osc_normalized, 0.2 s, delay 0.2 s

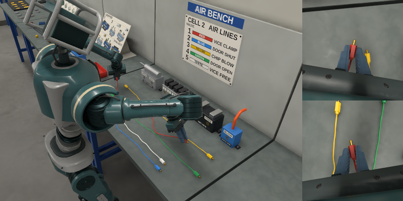R 437 -270 66, 16 -45 -88, -95 -32 -1, 14. L 458 411 80, 17 43 -88, 93 -36 1, 14. Base. Camera -229 -903 943, 48 65 -58, 81 -59 0

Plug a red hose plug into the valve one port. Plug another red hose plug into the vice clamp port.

[0.122, 0.105, 0.032, -0.001, 0.002, 0.224, 1.00, 0.072, -0.237, 0.014, 0.005, 0.004, -0.211, 1.00, 0.000, 0.000, 0.000]
